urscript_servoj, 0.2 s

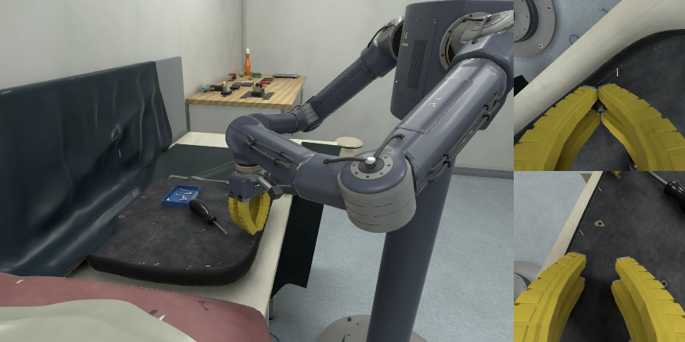R joints 36 30 -53 101 -121 71 -65, 521 3 95, 1 77 -64, 100 1 2, 31. L joints 57 39 -73 104 -153 115 157, 535 215 88, -3 4 -100, 72 70 0, 0. Camera 548 957 563, -3 -92 -39, -100 3 1
servoj([0.6246, 0.5157, -0.9231, 1.7600, -2.1123, 1.2387, -1.1399]) # right
rq_move(184) # right
servoj([0.9925, 0.6816, -1.2760, 1.8163, -2.6734, 2.0064, 2.7425]) # left
rq_move(255) # left

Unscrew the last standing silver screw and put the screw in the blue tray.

servoj([0.6201, 0.5127, -0.9252, 1.7486, -2.1091, 1.2378, -1.1441]) # right
rq_move(186) # right
servoj([0.9742, 0.6756, -1.2576, 1.8098, -2.6879, 2.0262, 2.8221]) # left
rq_move(220) # left
